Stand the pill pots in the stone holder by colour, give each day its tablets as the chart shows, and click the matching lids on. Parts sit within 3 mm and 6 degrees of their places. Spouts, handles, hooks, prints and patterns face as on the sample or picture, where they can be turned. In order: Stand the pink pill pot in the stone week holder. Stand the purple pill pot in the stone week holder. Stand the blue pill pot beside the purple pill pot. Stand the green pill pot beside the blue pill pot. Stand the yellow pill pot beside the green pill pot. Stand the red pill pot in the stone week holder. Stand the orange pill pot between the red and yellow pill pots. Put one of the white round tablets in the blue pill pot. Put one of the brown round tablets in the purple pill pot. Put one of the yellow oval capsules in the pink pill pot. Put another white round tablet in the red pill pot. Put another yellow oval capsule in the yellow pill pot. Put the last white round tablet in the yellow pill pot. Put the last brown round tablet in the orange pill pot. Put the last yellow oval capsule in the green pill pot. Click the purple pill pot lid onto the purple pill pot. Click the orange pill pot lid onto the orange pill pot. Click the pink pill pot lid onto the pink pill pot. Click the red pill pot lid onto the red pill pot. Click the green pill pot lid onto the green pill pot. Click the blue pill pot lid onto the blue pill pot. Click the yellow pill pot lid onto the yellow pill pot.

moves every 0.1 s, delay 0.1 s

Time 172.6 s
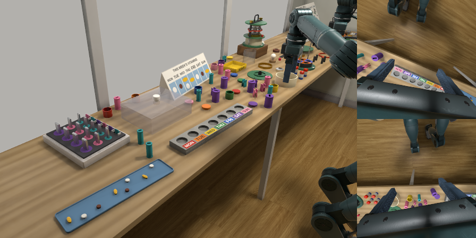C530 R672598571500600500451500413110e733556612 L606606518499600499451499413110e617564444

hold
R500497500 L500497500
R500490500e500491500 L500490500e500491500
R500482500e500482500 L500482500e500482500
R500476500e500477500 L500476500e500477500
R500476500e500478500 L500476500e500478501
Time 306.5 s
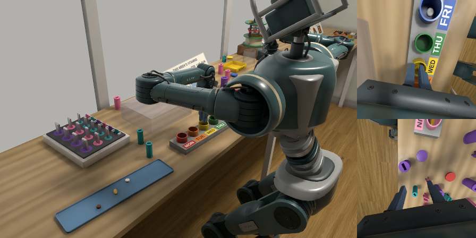C530 R607636593500600500407500536054e679594573 L526658521500600500566500425010e477595464

L500500500500501500500
hold
hold
L500500500500500500511
hold
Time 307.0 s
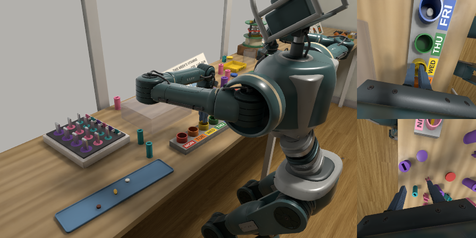C530 R607636593500600500407500536054e679594573 L526658521500600500566500425010e477595464

hold
hold
hold
hold
hold
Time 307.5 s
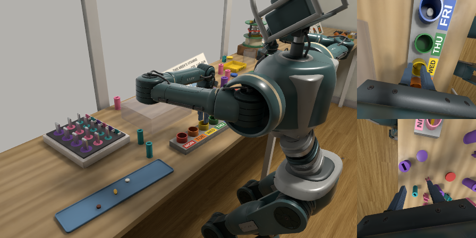C530 R607636593500600500407500536054e679594573 L526658521500600500566500425021e477595464

L495492494500496500500
L489485487500492500500
L481486477500487500500
L473492469500483500500
L470496465500482500500
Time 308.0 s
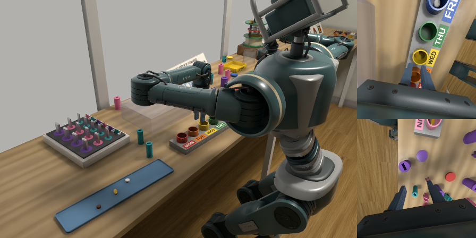C530 R607636593500600500407500536054e679594573 L520654514500600500576500435021e474593457

L470498465500482500500
L469499465499481500500
L469500465499481500500e498496449
Re500497499 L470500465499481501500
L470500465500482501500
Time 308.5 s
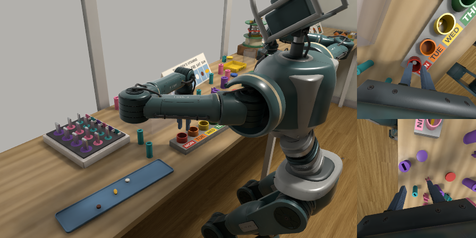C530 R607636593500600500407500536054e679594573 L503653495500600500594500465021e470592430

L469500465500482500500
L469501465499481500500
L469500466499481500500
L470500465500482500500
L470500465500482500500
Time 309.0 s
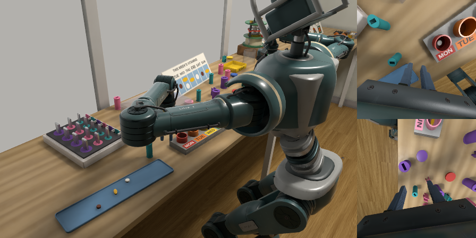C530 R607636593500600500407500536054e679593573 L487653476500600500600500499021e476593403

L469500465499481501500
L469500465499481501500
L469500465500482500500
L469502465500482500500
L469504466500481500500
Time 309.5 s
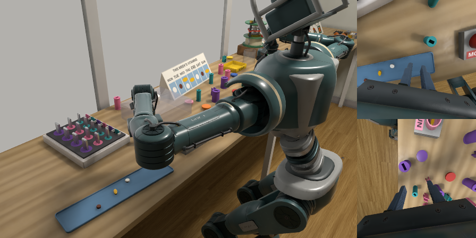C530 R607636593500600500407500536054e679593573 L470653457500600500594500533021e487594384

L470508467500481500500
L473511469499482500500
L481514477499487501500
L489514488500492501500
L495510495500496500500
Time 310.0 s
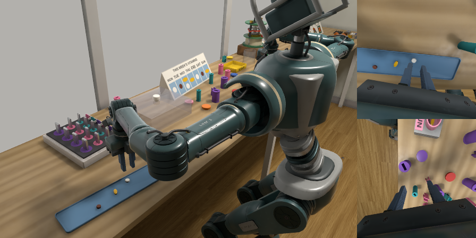C530 R607636593500600500407500536054e679593573 L457658441500600500580500560021e494595376

L498505498500498500500
hold
L500501500
hold
L500500500
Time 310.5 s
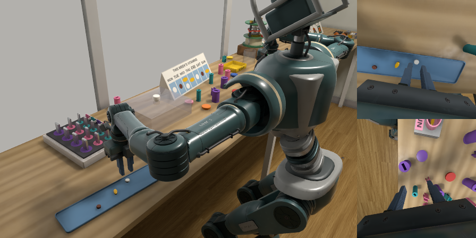C530 R607636593500600500407500536054e679593573 L456661440500600500579500562021e494595376

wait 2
L500507500
L500514500
L500518500
L500517500
L500514500
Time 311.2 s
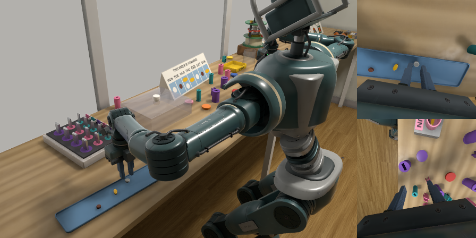C530 R607636593500600500407500536054e679593573 L456665440500600500579500562021e494595376

L500509500
L500504500
hold
hold
hold
L500500500500500500489
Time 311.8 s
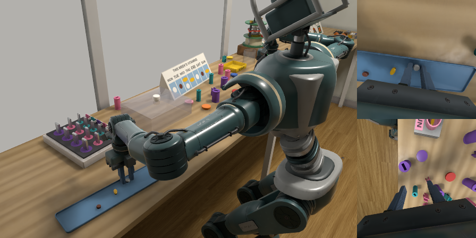C530 R607636593500600500407500536054e679593573 L456670440500600500579500562021e493596377

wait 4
L500500500500500500495
L500500500500500500504
hold
hold
L500486500
L501473501
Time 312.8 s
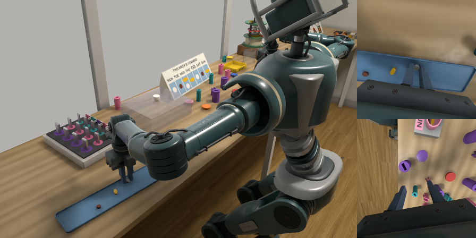C530 R607636593500600500407500536054e679593573 L456670440500600500579500562015e493596377

L509465509
L518465519
L528477530
L534490537
L537498540
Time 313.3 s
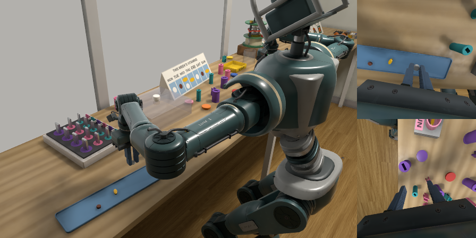C530 R607636593500600500407500536054e679593573 L463654448499600500578500562015e492595378

Re500501500 L538500540e477497529
L538501540e476496534
Re500501500 L537500540e476496539
L537501539e478497544
Re500498500 L537500539e488497525
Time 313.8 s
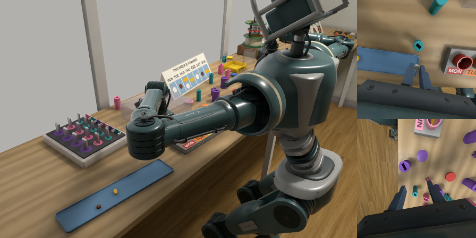C530 R607636593500600500407500536054e679594573 L483654470499600500579501562015e480594394

L538500540500500499500e481499553
L537500541e484498562
L537500541
L537499540
L537500539
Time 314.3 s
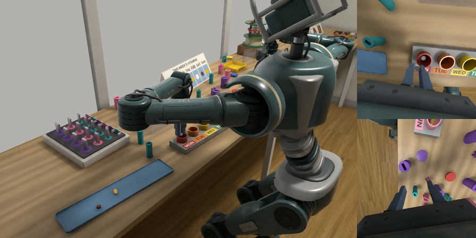C530 R607637594500600500407500536054e679594573 L503654491500600499579501562015e471593424

L537502540
L537504540
L535506537
L526508527
L515509517
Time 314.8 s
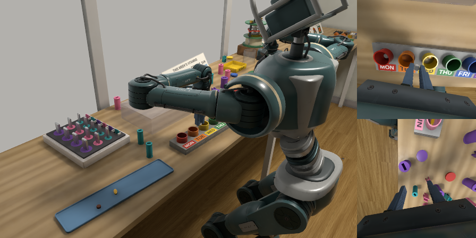C530 R607636593500600500407500536054e679594573 L523655512500600500579501562015e474594456

L507507508
L503504504
L501502501
hold
hold
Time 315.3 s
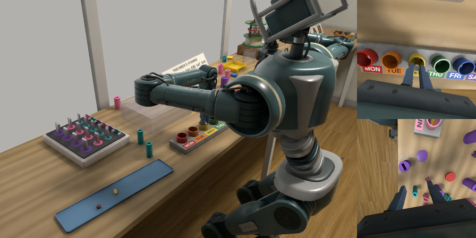C530 R607636593500600500407500536054e679594573 L527659517500600500579500562015e476596462

hold
hold
L500500500500499500511
hold
hold
hold
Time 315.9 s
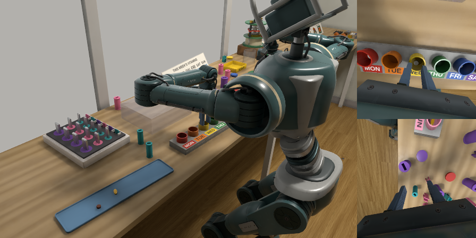C530 R607636593500600500407500536054e679594573 L527659517500600500578500563026e476596462

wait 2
L495491494500500500495
L488484486e494487483
L477486474
L469492463
L465497458
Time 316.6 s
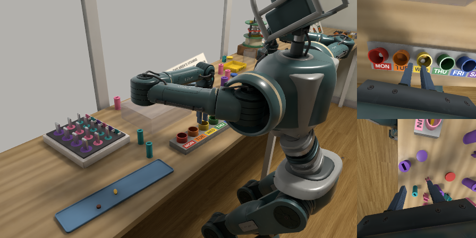C530 R607636593500600500407500536054e679593573 L522654511500600500578500563021e473593454

L465498458
L465499458
L465500458
L464500457
L465500458
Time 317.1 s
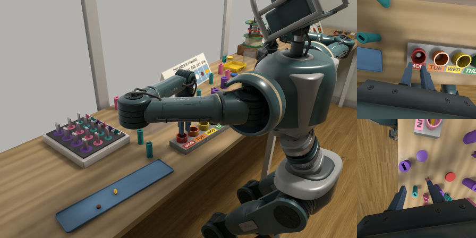C530 R607636593500600500407500536054e679593573 L503653488500600501578499563021e471593420

L465500458
L465500458
L464500458
L464500458
L464500458
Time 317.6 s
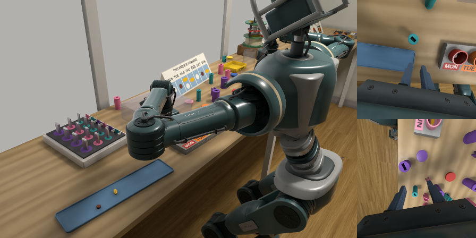C530 R607636593500600500407500536054e679593573 L484653465501600500578499563021e483594390

L464500458
L464500458
L464500458e522503479
L464500458e519504483
Re500502500 L464500458e516504487
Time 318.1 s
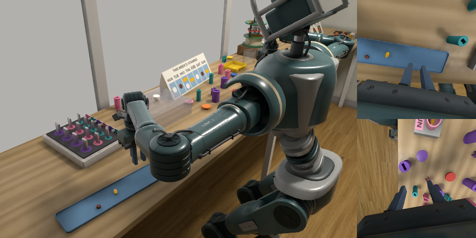C530 R607636593500600500407500536054e679593573 L465653442501600500578499563021e497595374

L464501458
L465503459
L465508459
L468512462
L477514473
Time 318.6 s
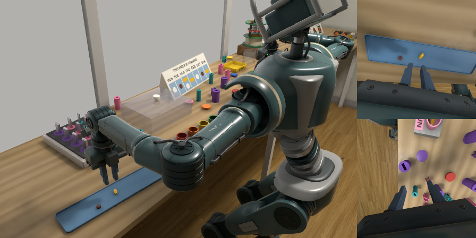C530 R607636593500600500407500536054e679594573 L446654420501600500578499563021e502595369

L487514486
L494510495
L498506498500500501500
L499503499
hold
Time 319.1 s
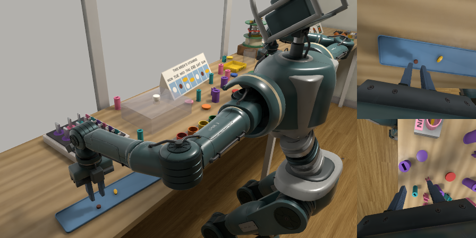C530 R607636593500600500407500536054e679594573 L439660411501600500578500563021e502595370

hold
hold
hold
L500506500
L500513499
L500518499
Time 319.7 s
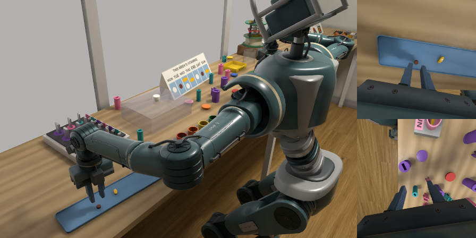C530 R607636593500600500407500536054e679594573 L439662411500600500578500563021e502595370

L500518500
L500514500
L500508500
L500504500
hold
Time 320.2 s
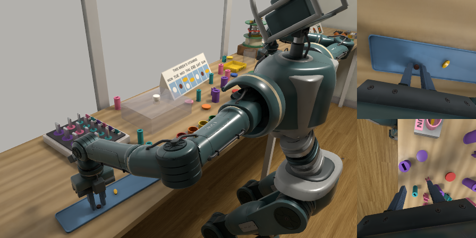C530 R607636593500600500407500536054e679594573 L439669411500600500578500562021e500595371

hold
hold
L500500500500500500488
hold
hold
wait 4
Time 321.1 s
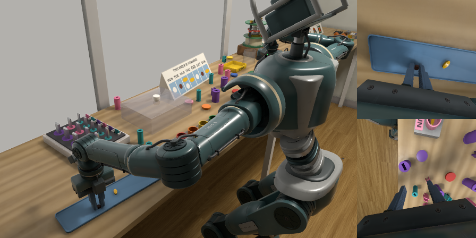C530 R607636593500600500407500536054e679594573 L439670411500600500578500563013e500595371

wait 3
L501487502
L504473505
L514467517
L524470529
L530478538
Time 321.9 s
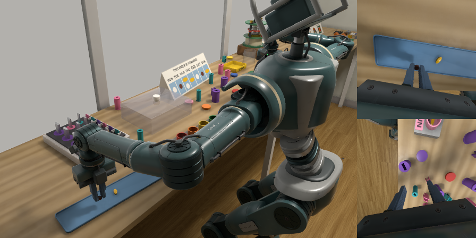C530 R607636593500600500407500536054e679594573 L442661414500600500578500563013e502595370

L532487541
L534495543
L535499543
L535499543500501500500
L534500543
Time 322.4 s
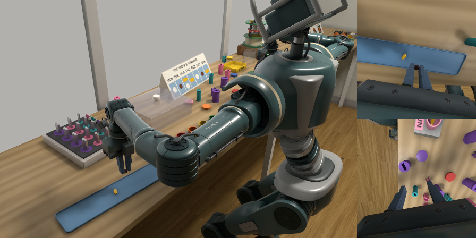C530 R607636593500600500407500536054e679594573 L459654436500600500578500563013e499595372

L534501543
L534500543
L535500543e473502531
L534500543e472501537
L534500543e473501542
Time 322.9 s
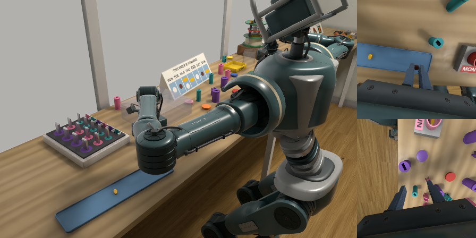C530 R607636593500600500407500536054e679593573 L477654460499600499579501562013e486597385

L534500543e474501547
L534500543
L534500543500500499500
L534501543
L534502543
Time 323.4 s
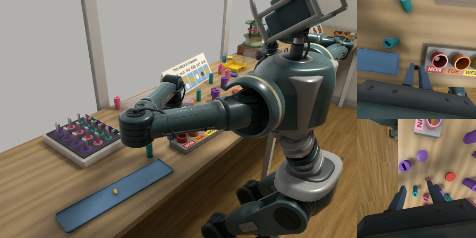C530 R607636593500600500407500536054e679594573 L496654483499600499579501562013e473597412

L534504543
L532506541
L524508530
L514509518
L507507509
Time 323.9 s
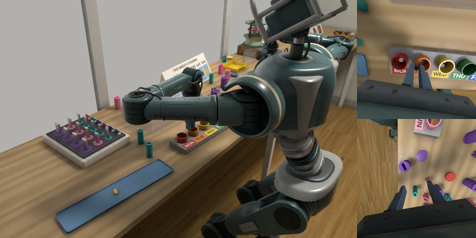C530 R607636594500600500407500536054e679594573 L512656504499600499579501562013e471600442

L503504504
hold
L500501500
hold
L500500500
hold
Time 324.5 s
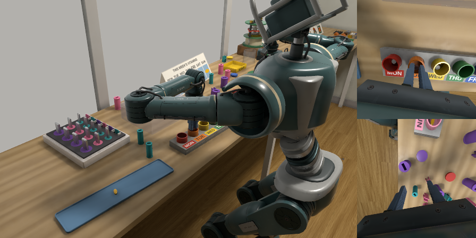C530 R607636593500600500407500536054e679594573 L514659507500600500579500562013e471602445

hold
L500500500500500500511
hold
hold
hold
hold
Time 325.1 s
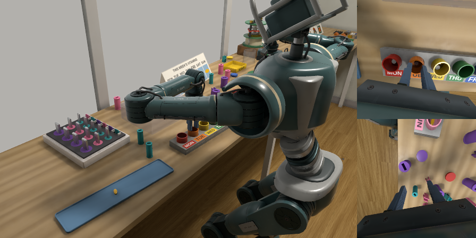C530 R607636593500600500407500536054e679594573 L514659507500600500579500562024e471602445

hold
hold
L495491494500501500495
L488484485500502500500
L477486472500503500500
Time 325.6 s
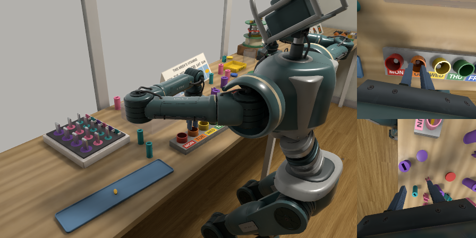C530 R607636594500600500407500536054e679594573 L513656505500600500579500561019e471601444

L468492462500504500500e498490445
L465496458500505500500
L465498457500505500500
L465500457500505500500
L464500457500505500500
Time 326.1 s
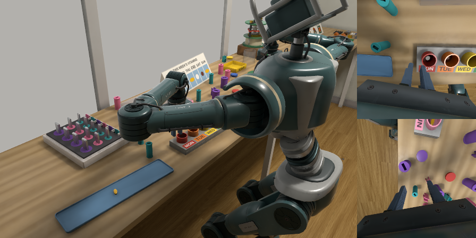C530 R607636593500600500407500536054e679594573 L496653484500600500584500555019e472597416

L464500457500505501500
L464500457499504501500
L464500457499504500500
L464500457500505500500
L464500457500505501500
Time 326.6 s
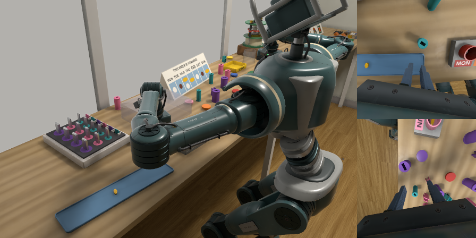C530 R607636593500600500407500536054e679594573 L477653461500600500588500548019e484597388

L464500457500505501500
L464501458500505500500
L465503458499505500500
L465508458499505500500
L467512461500505501500
